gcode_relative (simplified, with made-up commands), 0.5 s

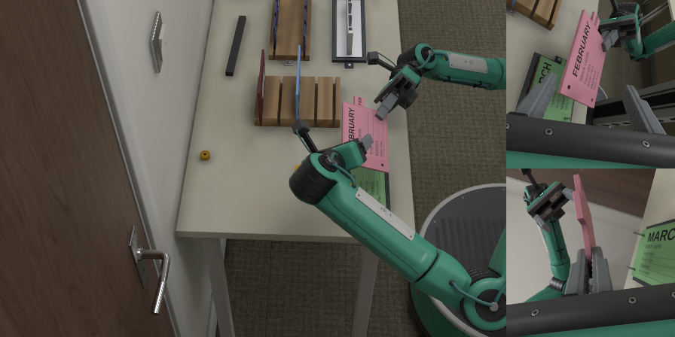R 455 42 142, 46 89 3, 41 -18 -90, 5. L 530 195 213, -33 -80 -50, -85 2 52, 80. Base. Camera 606 1166 1345, 8 -62 -78, -100 -6 -5

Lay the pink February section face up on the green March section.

T1 G91 G1 X-0.8 Y24.2 Z-32.6 A-0.3 B18.9 C-3.7 S0.2
T2 G91 G1 X-13.8 Y25.8 Z-19.7 A6.4 B-15.1 C5.2 S79.5
